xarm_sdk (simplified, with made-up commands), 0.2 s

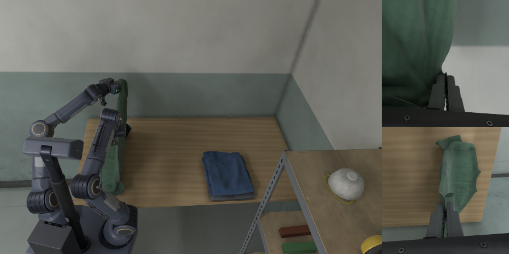R 358 -57 459, 28 9 -96, -32 95 0, 4. L 762 68 491, 92 -28 -29, 29 96 0, 3. Base. Camera -625 -537 1603, 71 9 -70, 20 -98 8
right.set_servo_cartesian([357.5, -57.1, 459.3, -180.0, 17.3, -161.4])
right.set_gripper_position(29)
left.set_servo_cartesian([762.1, 68.3, 490.9, -179.8, 73.3, 163.2])
left.set_gripper_position(20)
base.move(0.0, 0.0, 0.0)

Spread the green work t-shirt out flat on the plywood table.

right.set_servo_cartesian([361.4, -67.5, 444.8, -180.0, 16.5, -161.4])
right.set_gripper_position(1)
left.set_servo_cartesian([766.2, 56.4, 474.2, -180.5, 72.3, 162.5])
left.set_gripper_position(0)
